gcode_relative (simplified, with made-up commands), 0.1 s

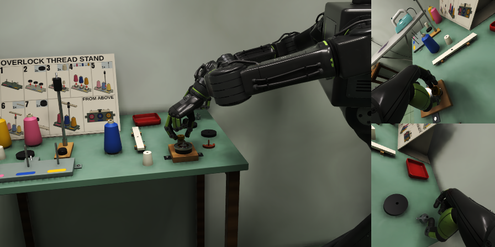R 518 -358 841, 9 -2 -100, 96 -25 9, 15, tips 17 26 106, 17 68 108, 6 43 74, -10 40 66, -21 39 60. L 520 -37 859, 0 -1 -100, -90 -43 1, 25, tips 15 -27 124, 24 -67 125, 6 -67 125, -10 -40 65, -22 -40 58. Base. Camera 285 1137 1332, 17 -92 -34, -98 -18 -1

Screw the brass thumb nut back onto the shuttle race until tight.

T1 G91 G1 X0.0 Y0.0 Z0.0 A0.0 B0.0 C0.0 S15.1
T2 G91 G1 X0.7 Y-0.8 Z0.2 A0.1 B-0.2 C12.1 S16.9
